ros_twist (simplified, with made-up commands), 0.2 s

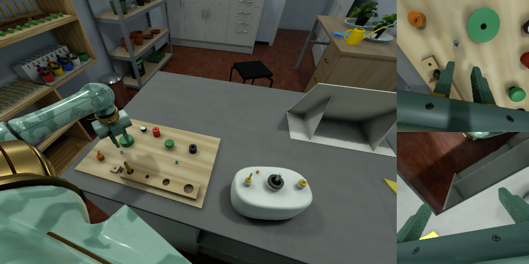R 305 -290 189, 0 0 -100, 0 100 0, 110. L 312 521 93, 0 -1 -100, 96 -29 0, 28. Base. Head 35 47. Camera 141 46 597, 56 39 -74, 57 -82 0

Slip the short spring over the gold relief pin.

right_twist: {linear: {x: 0.000, y: 0.000, z: 0.000}, angular: {x: 0.00, y: 0.00, z: 0.00}}
right_gripper: {position: 0.110}
left_twist: {linear: {x: -0.033, y: 0.103, z: -0.087}, angular: {x: 0.00, y: 0.00, z: -0.09}}
left_gripper: {position: 0.028}
cmd_vel: {linear: {x: 0.000, y: 0.000}, angular: {z: 0.00}}
head: {pan: 0.00, tilt: 0.00}
